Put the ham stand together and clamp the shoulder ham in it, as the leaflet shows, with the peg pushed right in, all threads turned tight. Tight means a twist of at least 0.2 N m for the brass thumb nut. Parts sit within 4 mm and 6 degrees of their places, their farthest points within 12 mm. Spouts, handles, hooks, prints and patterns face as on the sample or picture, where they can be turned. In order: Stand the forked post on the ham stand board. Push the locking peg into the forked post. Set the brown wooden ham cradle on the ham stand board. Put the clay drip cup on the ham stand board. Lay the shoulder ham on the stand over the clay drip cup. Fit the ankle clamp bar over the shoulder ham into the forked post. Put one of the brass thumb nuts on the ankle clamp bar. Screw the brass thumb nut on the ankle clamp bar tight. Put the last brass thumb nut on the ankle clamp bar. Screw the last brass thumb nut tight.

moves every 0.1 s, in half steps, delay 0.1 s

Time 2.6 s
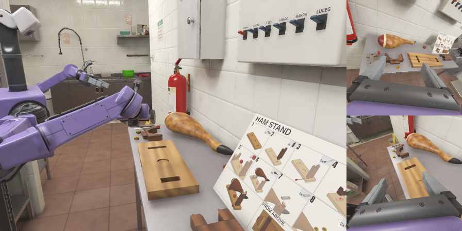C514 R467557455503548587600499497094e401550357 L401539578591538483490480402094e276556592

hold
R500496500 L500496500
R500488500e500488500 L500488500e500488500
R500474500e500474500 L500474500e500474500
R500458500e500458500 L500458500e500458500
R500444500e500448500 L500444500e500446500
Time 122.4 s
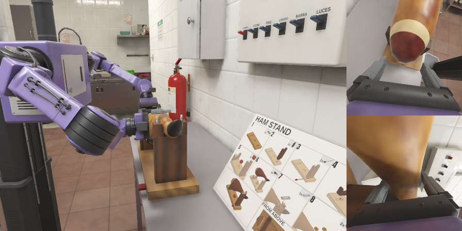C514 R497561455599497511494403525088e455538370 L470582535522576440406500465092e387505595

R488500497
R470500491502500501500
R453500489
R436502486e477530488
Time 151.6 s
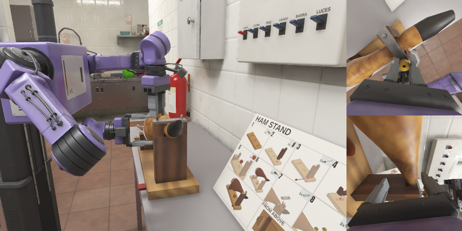C514 R479565450600501506500401516088e447549368 L485547433500600500448500414028e464505513

L500516500
L500516500
L500500500
L500500500500500500500
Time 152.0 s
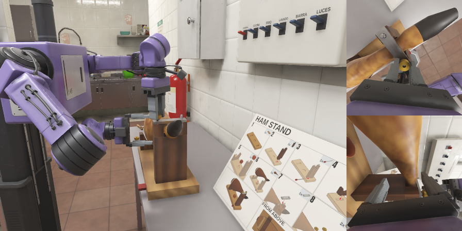C514 R479564450600501506500401516088e447549368 L485549433500600500448500415028e464506513

hold
hold
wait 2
L501500498500522500500
L501500498500548500500
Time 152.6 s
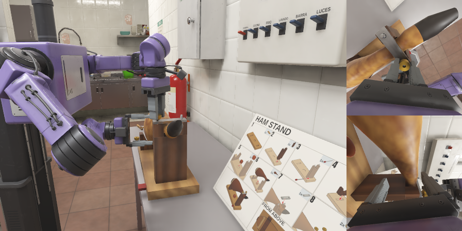C514 R479565450600501506500401516088e447549368 L485549433500600500448500415028e464506513

L500500500500588500500
L502500501500618500500
L502500501500638500500
L502500501500642500500
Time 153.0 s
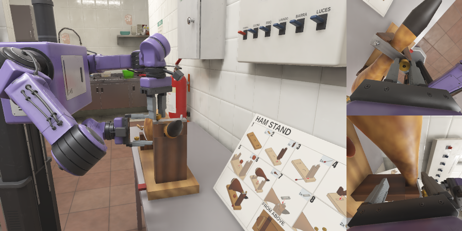C514 R479565450600501506500401516088e447549368 L485549433500600500421500439028e464504514

L502500501501626498500
L502500501501598498500
L503500499501542498500
L503500499499486497510
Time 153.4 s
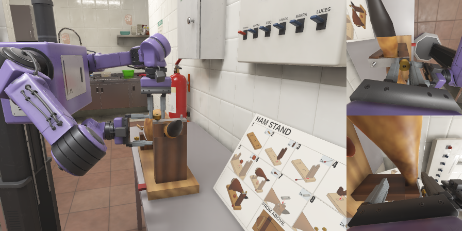C514 R479565450600501506500401516088e447549368 L485549433499600500400499505028e464499514

L503500499499428497508e502518501
L503500499501386498500
L500500500500362500500
L500500500500352500500
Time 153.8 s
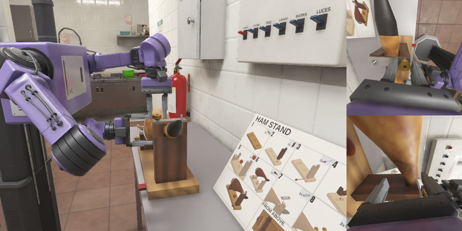C514 R479565450600501506500401516088e447549368 L486549433500600500401500483036e464501514

L498500499500350500500
L500500500500350500500e501534494
L500500500500350500500
L500500500500350500500
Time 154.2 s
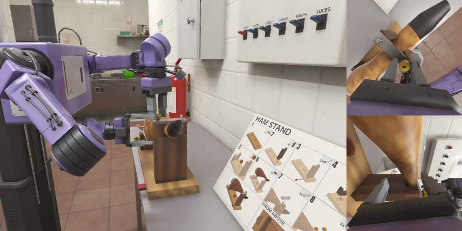C514 R479564450600501506500401516088e447549368 L486549433500600500444500417036e464505513

L500500500500350500500
L500500500500348500500
L500500500500348500500
L500500500500348500500
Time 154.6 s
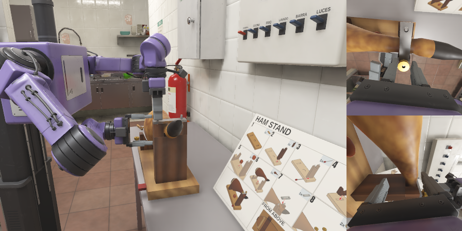C514 R479565450600501506500401516088e447549368 L486549433500600500522500402036e464510512

L500500500500350500500e494540487
L500500500500350500500
L499500502500350500500
L499500502500354500500
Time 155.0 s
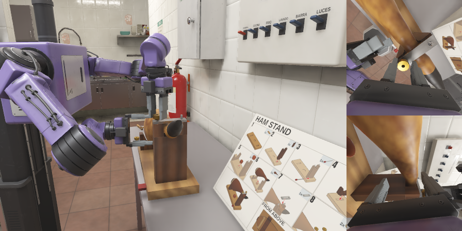C514 R479565450600501506500401516088e447549368 L486549433500600500586499450036e463516511

L500500500500372500500
L498500499500402500500
L500502500500458500500
L500500500500514500484
